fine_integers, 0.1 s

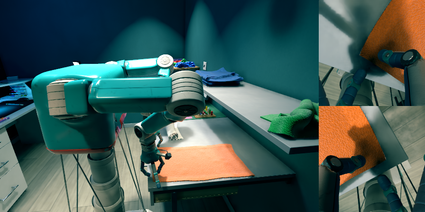R 263 -134 784, 10 0 -99, -97 -22 -10, 28, tips 0 -20 123, 94 0 110, 0 21 123, -96 0 109. L 272 82 783, 10 -1 -99, 96 -28 10, 27, tips 0 20 123, 96 0 108, 0 -20 123, -96 0 108. Base. Camera 276 -725 1298, 4 94 -33, 100 -5 -3
26317,-13432,78442,-23997,19254,-1261,2774,0,-2047,12345,9432,0,11029,0,2067,12320,-9594,0,10880,27212,8224,78328,24545,18462,1213,2678,0,2010,12314,9601,0,10846,0,-2009,12308,-9611,0,10850,0,0,0

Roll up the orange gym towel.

26556,-13413,77457,-24240,19008,-1061,2793,0,-2032,12397,9689,0,10779,0,2083,12249,-9622,0,10855,27387,8155,77340,24877,18224,1022,2709,0,2018,12314,9629,0,10821,0,-2047,12358,-9684,0,10872,-2,0,0
